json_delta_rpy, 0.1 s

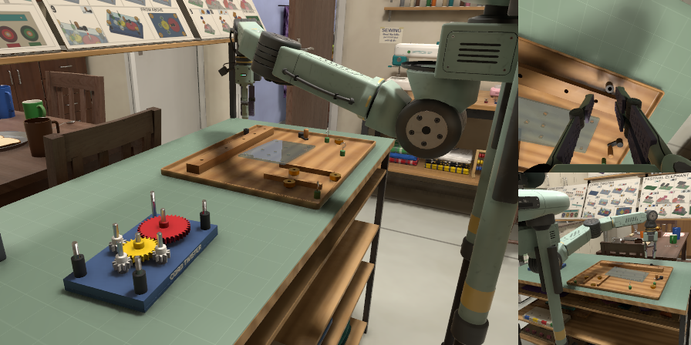R 801 -322 97, -1 0 -100, 34 -94 -1, 35. Base. Camera 165 795 384, 43 -82 -36, -88 -47 0

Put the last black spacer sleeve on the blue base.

{"arm": {"position": {"x": 1.2, "y": -2.3, "z": -4.6}}}
